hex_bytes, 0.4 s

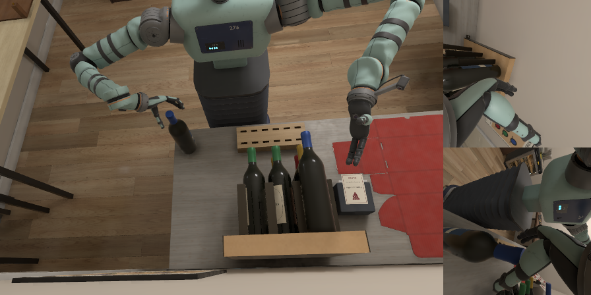R -286 853 495, 41 83 -38, 60 8 80, 81, tips 13 -10 103, 18 89 104, 3 90 105. L 222 580 244, -45 -53 -72, -1 -80 60, 81, tips 12 11 103, 18 -89 104, 3 -89 106. Base. Camera 1140, -11 91 39, 99 12 0

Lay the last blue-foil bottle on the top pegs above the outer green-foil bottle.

A297F690776564D8950008008008008008008008008008007F8805804800800800000800800800800800800800800800800800800
